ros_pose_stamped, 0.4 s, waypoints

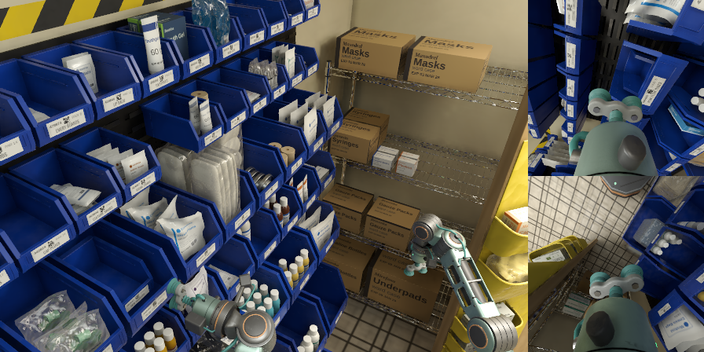R 555 -246 1203, 0 0 -100, 0 100 0, 40. L 317 515 1576, 64 76 6, 5 4 -100, 40. Camera -276 464 2235, 81 -19 -55, -23 -97 -1
right_pose: {position: {x: 0.5550, y: -0.2463, z: 1.2031}, orientation: {x: 0.000, y: 1.000, z: 0.000, w: 0.000}}
right_gripper: {position: 0.0400}
left_pose: {position: {x: 0.3173, y: 0.5146, z: 1.5761}, orientation: {x: -0.646, y: 0.230, z: -0.255, w: 0.682}}
left_gripper: {position: 0.0400}

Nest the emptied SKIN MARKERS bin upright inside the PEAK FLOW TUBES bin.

finished: true
